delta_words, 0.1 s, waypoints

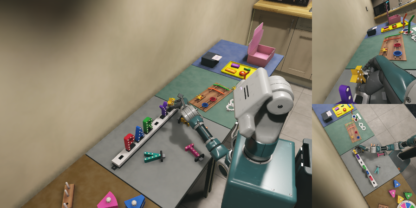R 69 964 1142, -67 52 53, 62 1 78, 27, tips 15 18 124, 15 76 126, 6 43 74, -10 40 65, -21 39 59. Base. Camera 1045, -2 64 77, 100 4 0

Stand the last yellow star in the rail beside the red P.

R right 23 up 6 near 20 tipaway 0 open 2t500499500i500502500m500500500r500500500l500500500
